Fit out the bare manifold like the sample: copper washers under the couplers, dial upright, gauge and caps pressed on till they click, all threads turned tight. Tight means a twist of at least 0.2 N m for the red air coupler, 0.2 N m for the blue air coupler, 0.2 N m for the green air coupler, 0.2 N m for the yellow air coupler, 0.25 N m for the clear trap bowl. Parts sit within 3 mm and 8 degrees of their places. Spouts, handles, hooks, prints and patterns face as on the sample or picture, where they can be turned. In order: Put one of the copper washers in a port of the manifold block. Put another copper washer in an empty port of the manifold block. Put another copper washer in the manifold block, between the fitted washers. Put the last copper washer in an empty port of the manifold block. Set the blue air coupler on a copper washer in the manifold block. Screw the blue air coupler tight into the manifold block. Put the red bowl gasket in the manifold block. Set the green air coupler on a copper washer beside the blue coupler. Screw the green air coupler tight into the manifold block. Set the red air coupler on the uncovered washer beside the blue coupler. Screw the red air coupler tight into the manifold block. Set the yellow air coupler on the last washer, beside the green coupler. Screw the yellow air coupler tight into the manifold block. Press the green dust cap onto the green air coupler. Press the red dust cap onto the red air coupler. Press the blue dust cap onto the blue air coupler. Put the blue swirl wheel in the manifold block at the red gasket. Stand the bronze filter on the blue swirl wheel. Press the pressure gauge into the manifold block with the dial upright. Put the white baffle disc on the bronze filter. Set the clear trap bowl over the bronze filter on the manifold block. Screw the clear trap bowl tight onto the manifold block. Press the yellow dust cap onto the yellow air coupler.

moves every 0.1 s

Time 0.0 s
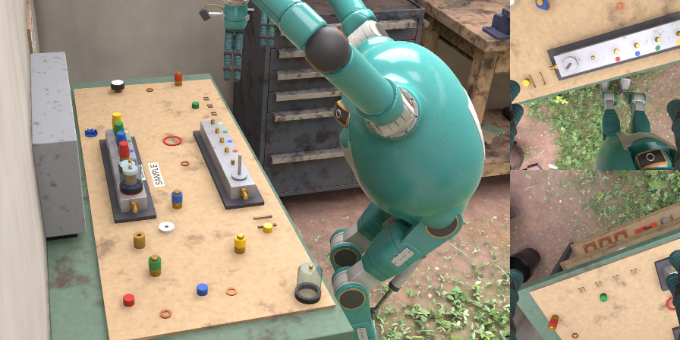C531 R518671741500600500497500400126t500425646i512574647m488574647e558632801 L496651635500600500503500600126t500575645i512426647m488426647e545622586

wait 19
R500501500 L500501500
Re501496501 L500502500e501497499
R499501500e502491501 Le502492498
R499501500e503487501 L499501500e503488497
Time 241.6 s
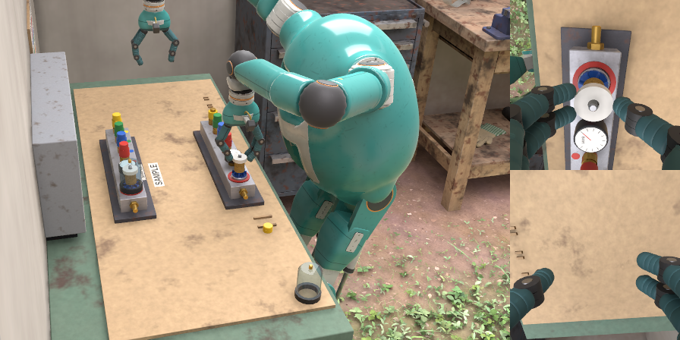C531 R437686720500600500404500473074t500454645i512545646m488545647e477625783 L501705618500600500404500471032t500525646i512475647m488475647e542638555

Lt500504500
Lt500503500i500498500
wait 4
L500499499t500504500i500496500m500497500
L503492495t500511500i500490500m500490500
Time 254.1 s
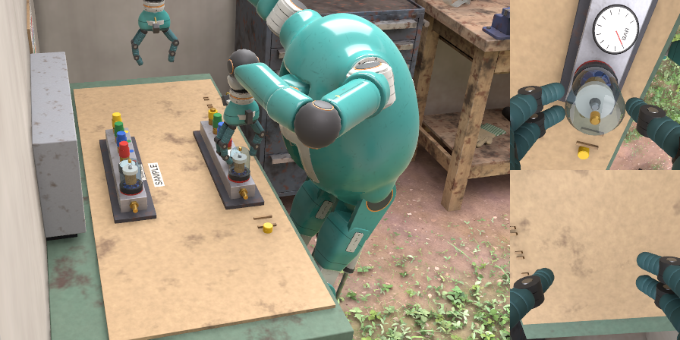C531 R437686720500600500404500473074t500454645i512545646m488545647e477624783 L502704618500600500580500560055t500537645i512465647m488465647e541649554

L500500500500442500500e501493500
L500500500500442500500
L499500500500441501500
L499500500500441501500
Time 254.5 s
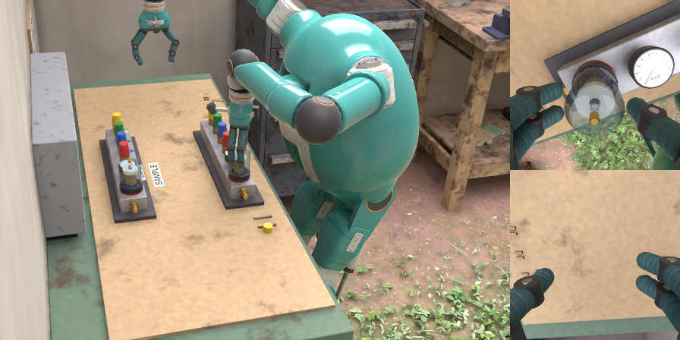C531 R437686720500600500404500473074t500454645i512545646m488545647e477625783 L502704618500600500506500600056t500537645i512464646m488464647e541646554

L500500500500441500500e501493501
L500500500500442500500
L500500500500442500500
L500500499500442500500
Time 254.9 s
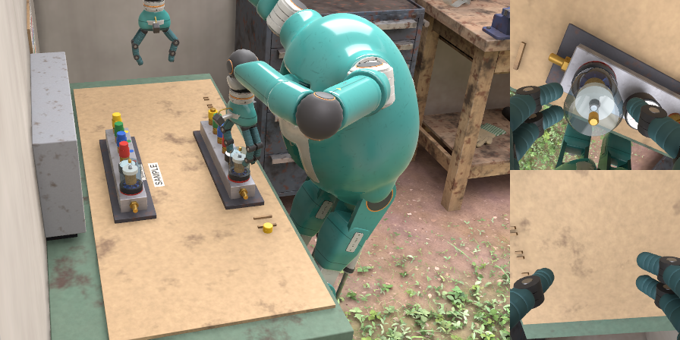C531 R437686720500600500404500473074t500454645i512545646m488545647e477624783 L502705618500600500427500569057t500537645i512464646m488464647e541644555

L500499499500441500500e502493500
L500500500500441500500
L500500500500442501500
L500500500500442501500
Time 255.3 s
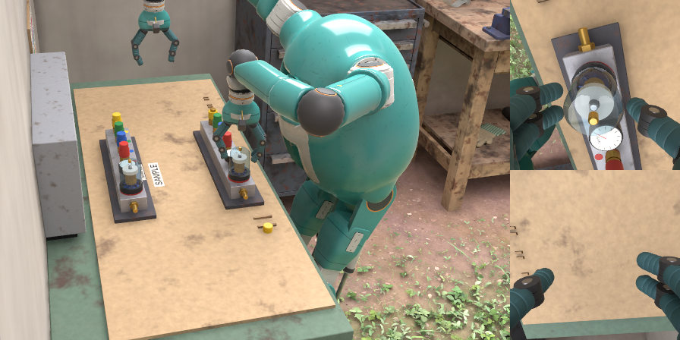C531 R437686720500600500404500473074t500454645i512545646m488545647e477625783 L501704618500600500401500489057t500537645i512464646m488464647e542642555

L500500499500441500500e502492501
L500500499500442500500
L500500500500441500500
L501503500500442500500
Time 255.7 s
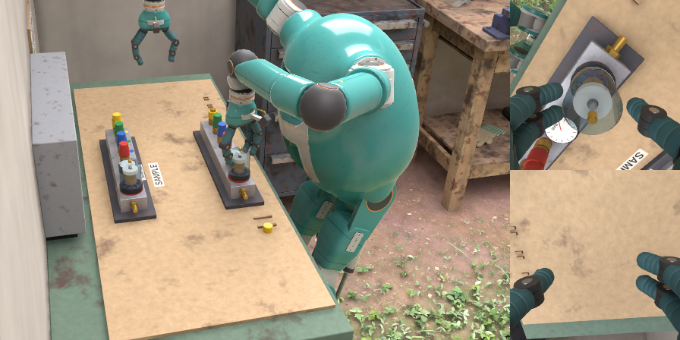C531 R437686720500600500404500473074t500454645i512545646m488545647e477624783 L502704618500600500445500416057t500537645i512464646m488464647e542639555

L501504500500446500500t500496500i500504500m500504500
L500503500500466500500t500495500i500505500m500505500e500496501
L500501500500487500500t500495500i500505500m500505500
Lt500495500i500505500m500505500
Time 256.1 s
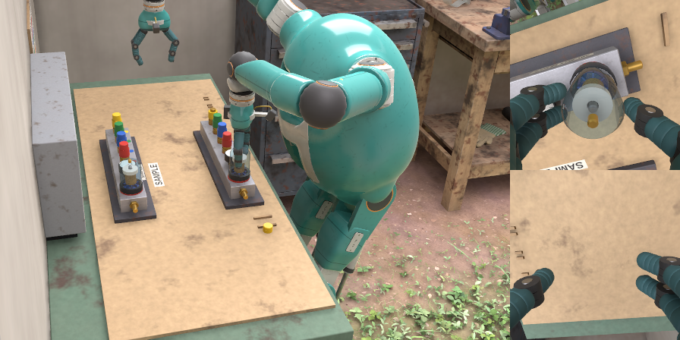C531 R437686720500600500404500473074t500454645i512545646m488545647e477624783 L502706618500600500495500400049t500533645i512468647m488468647e542638555

Lt500495500i500505500m500505500
L500500500t500495500i500500501m500501500
Lt500495499i500504499m500504499
Lt500490497i500509498m500509498
L500500500500504500500t500485496i500513497m500513497
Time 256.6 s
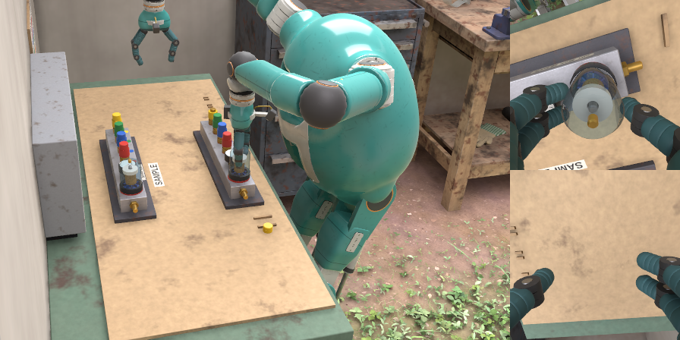C531 R437686720500600500404500473074t500454645i512545646m488545647e477624783 L502706618500600500495500400044t500530645i512469647m488469647e542638555

L500500500500525500500
L500500500500546500500t500484496i500513497m500513497
L500500500500556500500
L500500500500558500500e499503500
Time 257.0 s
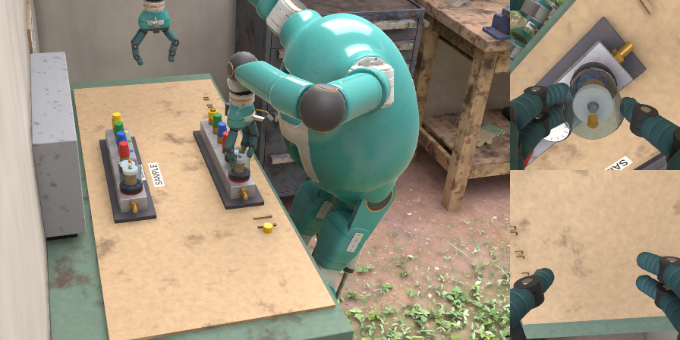C531 R437686720500600500404500473074t500454645i512545646m488545647e477624783 L502706618500600500442500419042t500530645i512470647m488470646e542641555

L500500500500559500500
L500500500500559500500
L500500500500558499500
L500500500500558499500e499503500
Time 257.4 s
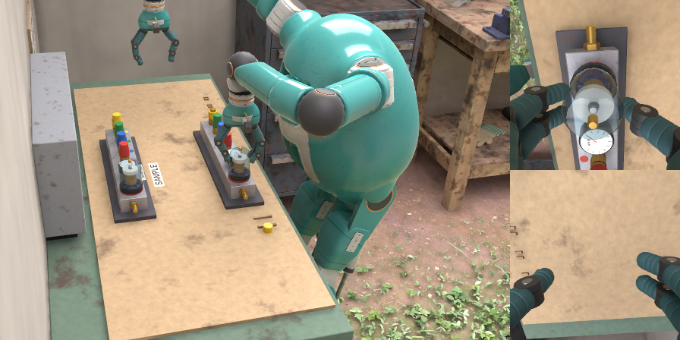C531 R437686720500600500404500473074t500454645i512545646m488545647e477625783 L501706618500600500400500492042t500530645i512470647m488470646e542643555

L500500500500558500500
L500500500500558500500
L500500499500559500500
L500500499500558500500e500503499
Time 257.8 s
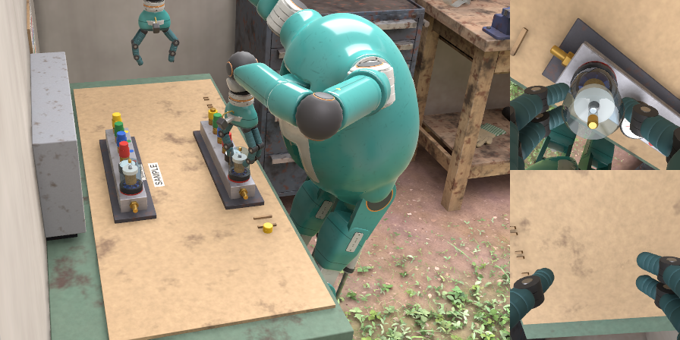C531 R437686720500600500404500473074t500454645i512545646m488545647e477624783 L502706618500600500430500571042t500530645i512470647m488470647e541645555

L500500499500558500500
L500500499500558500500
L500500499500559500500
L500500499500559500500e500502500
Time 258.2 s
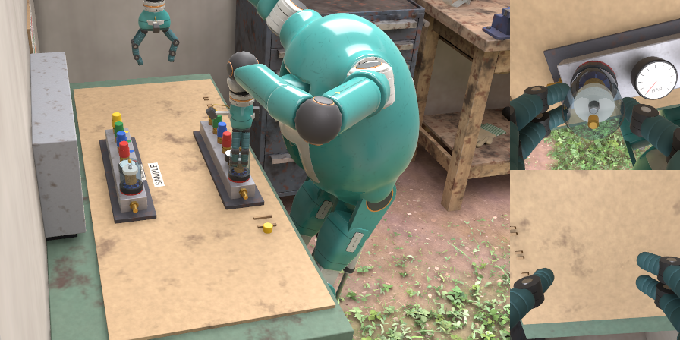C531 R437686720500600500404500473074t500454645i512545646m488545647e477624783 L502706618501600500509500600042t500530645i512470647m488470647e541647554

L500500499500559500500
L499500499500559500500
L499500499500559500500
L499500499500559501500e500502500
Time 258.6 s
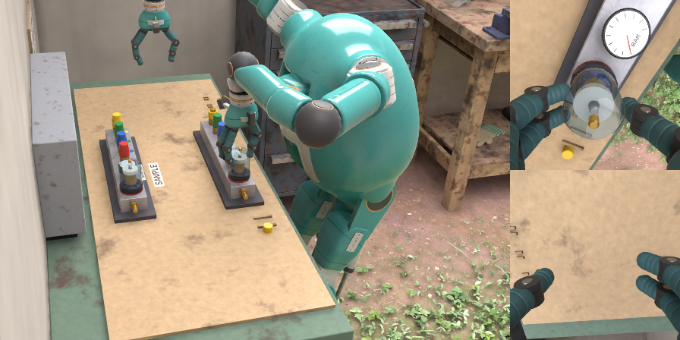C531 R437686720500600500404500473074t500454645i512545646m488545647e477624783 L502706618501600500583499556042t500530645i512470646m488471646e541649554

L499500499500558501500
L499500499500558500500
L499500499500559500500
L499500500500554500500e499502500
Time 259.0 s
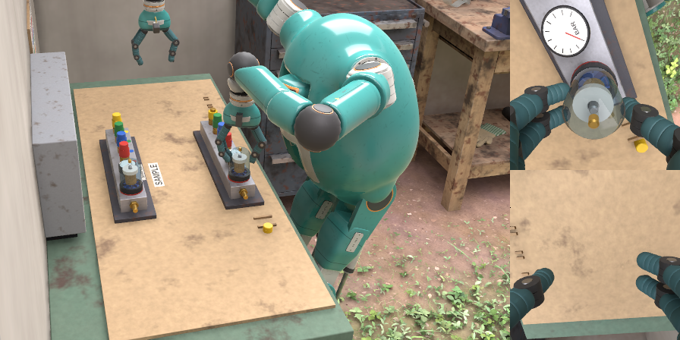C531 R437686720500600500404500473074t500454645i512545646m488545647e477624783 L502706618500600500596500473042t500530645i512470646m488471646e541651554

L499500500500535500500
hold
hold
hold
Lt500492498i500506499m500506499
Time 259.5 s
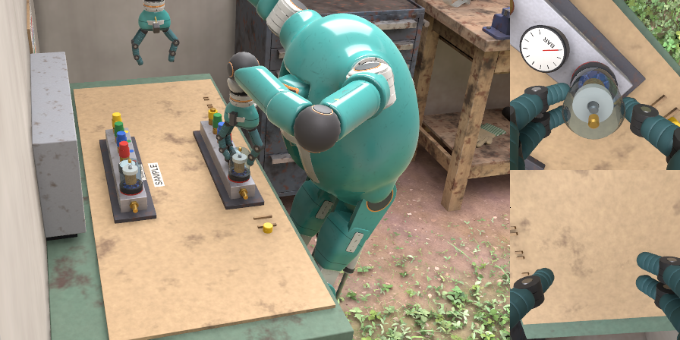C531 R437686720500600500404500473074t500454645i512545646m488545647e477625783 L502706618500600500584500445042t500530645i512470646m488471646e541651554

L500499500500496500500t500500501i500501500m500501500
L500497500500477501500t500501500i500498500m500498500
L500496500500457501500t500502500i500497500m500497500
L500497500500447500500t500503499i500496500m500496500
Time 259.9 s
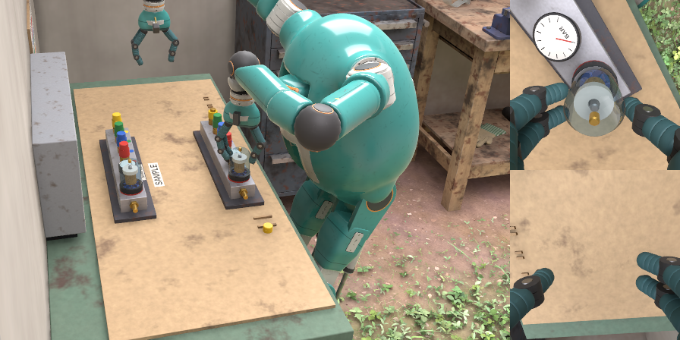C531 R437686720500600500404500473074t500454645i512545646m488545647e477625783 L502705618500600500597500476047t500533646i512468647m488469647e541650554

L500499501500445500500t500505499i500495500m500495500e500493501
L500500501500444500500
L500499500500444500500t500503500
L500500500500444500500
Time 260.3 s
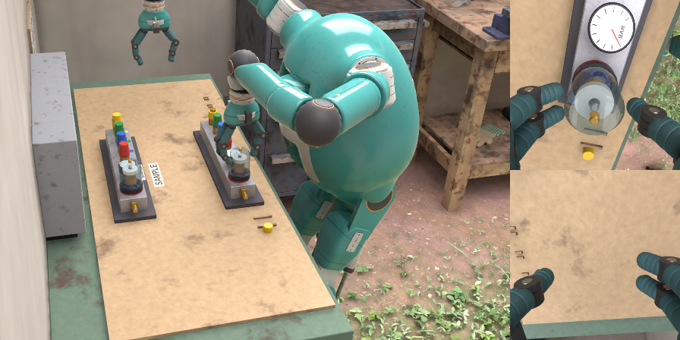C531 R437686720500600500404500473074t500454645i512545646m488545647e477624783 L502705618500600500584500555056t500538645i512464647m488464647e541648554

L499500500500444501500e501493501
L499500500500444501500
L500500500500444500500
L500500500500445500500
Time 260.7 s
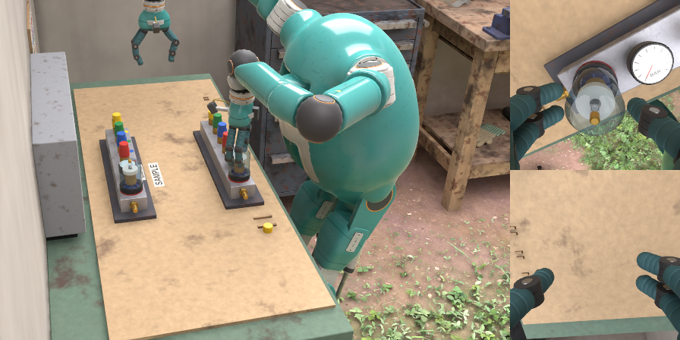C531 R437686720500600500404500473074t500454645i512545646m488545647e477624783 L502705618500600500515500599057t500538645i512464647m488464647e541646554

L499500500500445500500e501494500
L500500500500444500500
L500500500500444500500
L500500499500445500500
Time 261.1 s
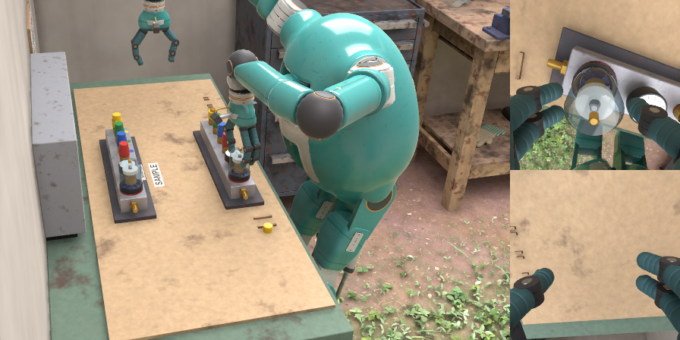C531 R437686720500600500404500473074t500454645i512545646m488545647e477624783 L502705618500600500437500578057t500538645i512464647m488464647e541644555

L500500499500444501500e502493500
L500500500500444501500
L500500500500445500500
L500499500500445500500
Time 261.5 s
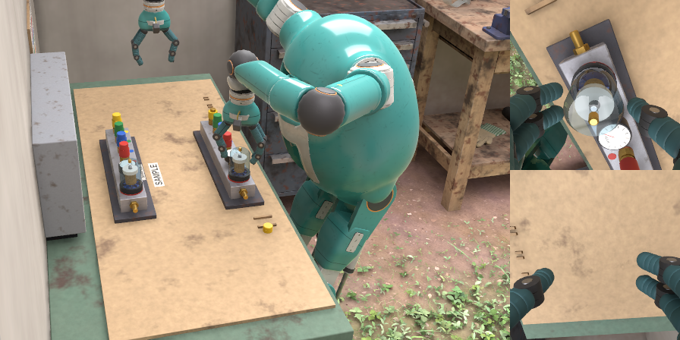C531 R437686720500600500404500473074t500454645i512545646m488545647e477625783 L501705618500600500400500506057t500538645i512464647m488464647e542642555

L500500500500444500500e501493501
L500500500500444500500
L500500500500445500500
L501503499500445500500
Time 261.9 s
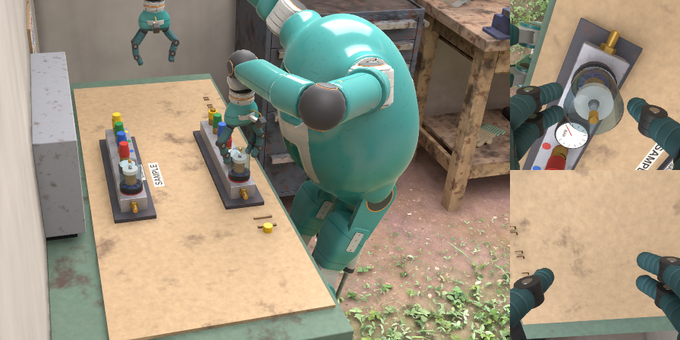C531 R437686720500600500404500473074t500454645i512545646m488545647e477625783 L502705618500600500428500430057t500538645i512464647m488464647e542639555

L501504499500448500500t500496500i500504500m500504500e501496501
L500503500500467500500t500495500i500505500m500505500
L500501500500488500500t500495500i500505500m500505500
Lt500495500i500505500m500505500
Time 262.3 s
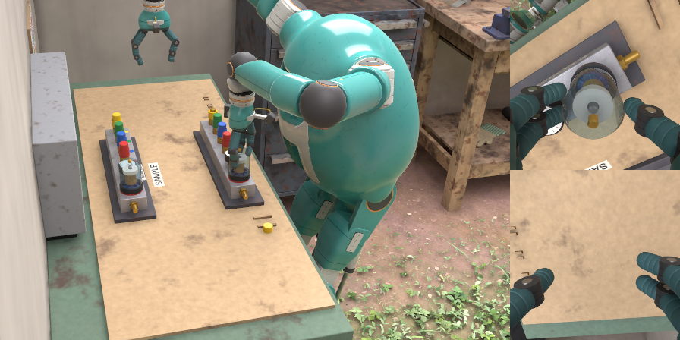C531 R437686720500600500404500473074t500454645i512545646m488545647e477625783 L502706618500600500471500404049t500534645i512467647m488468647e542638555

L500500500t500495500i500505500m500505500
Lt500495500i500501500m500500499
Lt500491498i500507498m500507498
Lt500481494i500515496m500515496
L500500500500504500500t500473490i500522494m500522494
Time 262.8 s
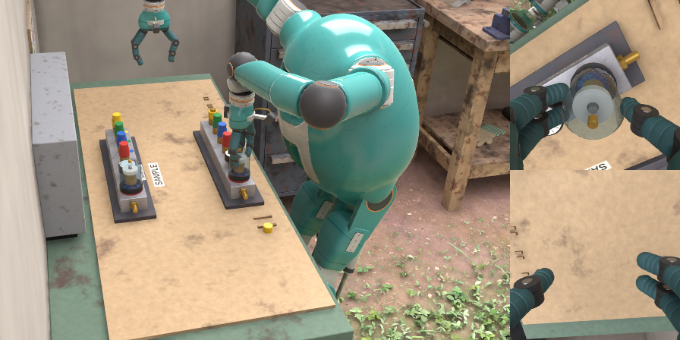C531 R437686720500600500404500473074t500454645i512545646m488545647e477625783 L502706618500600500470500405043t500530645i512470646m488470646e542638555

L500500500500523500500
L500500500500544500500i500522494m500522494
L500500500500554500500t500474491
L500499500500556500500e499502501
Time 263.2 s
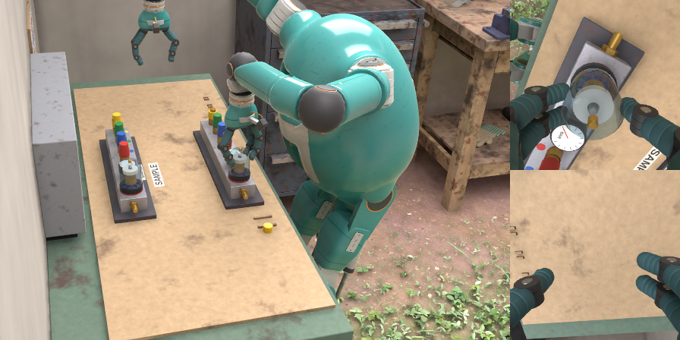C531 R437686720500600500404500473074t500454645i512545646m488545647e477625783 L501706618500600500419500442042t500530645i512470646m488470646e542641555

L500499500500557500500
L500500500500557500500
L500500500500556500500
L500499500500556500500e499502500
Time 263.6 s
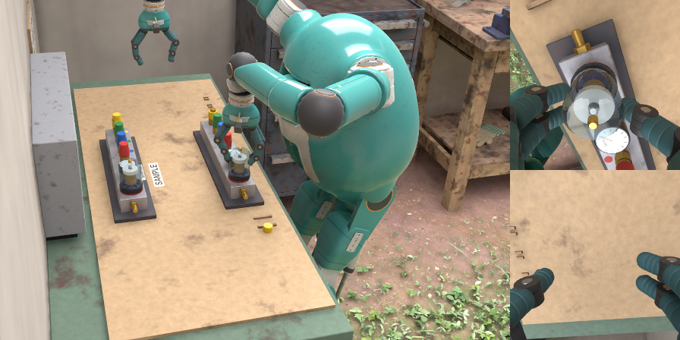C531 R437686720500600500404500473074t500454645i512545646m488545647e477624783 L501706618500600500402500522042t500530645i512470646m488470646e542643555

L500499500500557500500
L500499500500556500500
L500499500500556500500
L500499499500556500500e500502500
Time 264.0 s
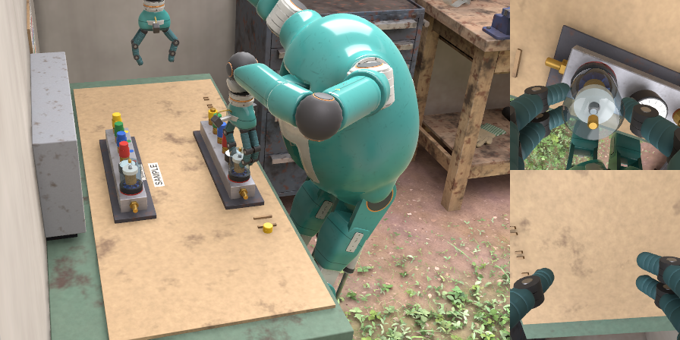C531 R437686720500600500404500473074t500454645i512545646m488545647e477625783 L502706618500600500451500587042t500530645i512471646m488471646e541645555

L500499499500556500500
L500499499500557500500
L500499499500557500500
L500499499500556500500e500502500
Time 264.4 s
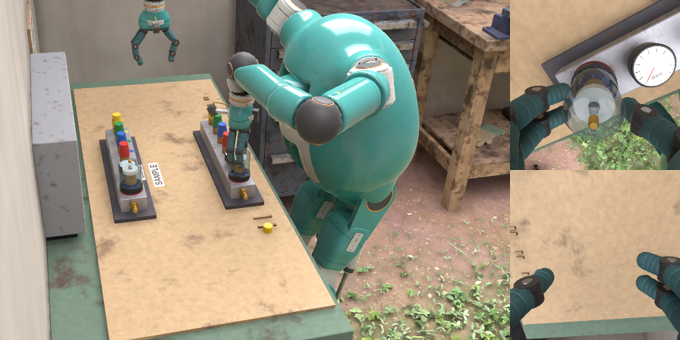C531 R437686720500600500404500473074t500454645i512545646m488545647e477624783 L502706618500600500533500594042t500530645i512471646m488471646e541647554

L500499499500556500500
L500499499500556500500
L500499499500556500500
L500499499500552500500e500501500
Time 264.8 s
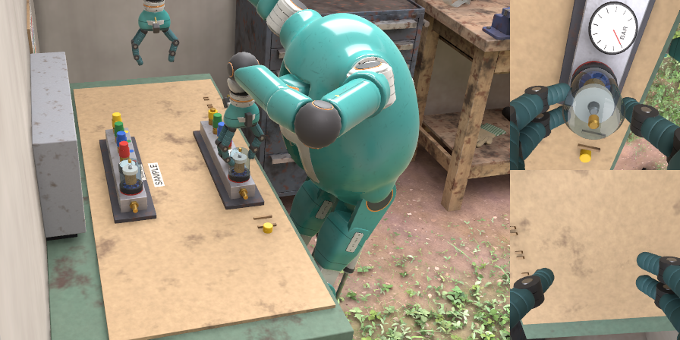C531 R437686720500600500404500473074t500454645i512545646m488545647e477624783 L502706618500600500592500539042t500530645i512471646m488471646e541649554

L499499499500533500500
hold
L499499500500503500500
hold
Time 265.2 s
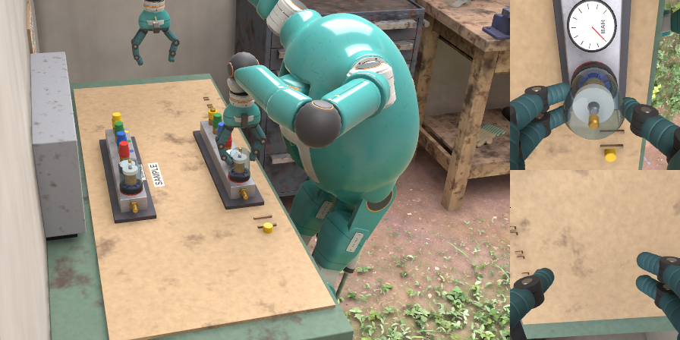C531 R437686720500600500404500473074t500454645i512545646m488545647e477624783 L502706618500600500598500521042t500530645i512471646m488471646e541649554

hold
L500499499500509501500
L500499499500516501500
L499499500500512500500
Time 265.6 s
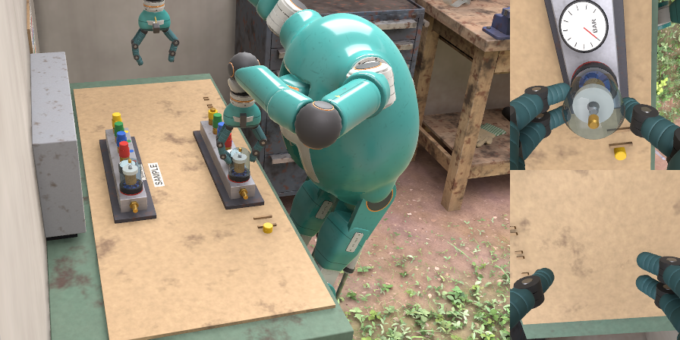C531 R437686720500600500404500473074t500454645i512545646m488545647e477624783 L502706618500600500600500508042t500530645i512471646m488471646e541649554

hold
L499499500500502500500
hold
Lt500479493i500516496m500515496
Lt500493498i500506499m500505499
Lt500501500i500499500m500499500
Lt500502500i500498500m500498500
